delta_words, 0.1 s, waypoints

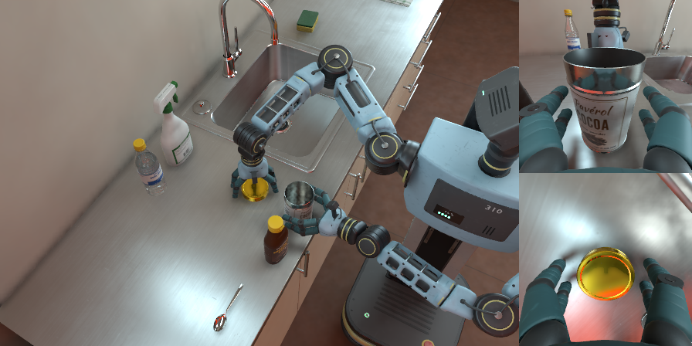R -64 1120 757, 0 100 0, 99 0 12, 106, tips 19 -62 132, 19 60 133, -19 60 133, -19 -60 133. L 64 1078 657, -78 19 59, 60 0 80, 101, tips 19 59 131, 19 -58 131, -19 -58 131, -19 58 131. Camera 1138, -4 81 58, 100 4 0

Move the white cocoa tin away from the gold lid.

R right 0 open 6t500496500i500506498m500506498r500494498 L up 1 near 1 tipleft 1 open 1t500500500i500500500m500499500r500500500
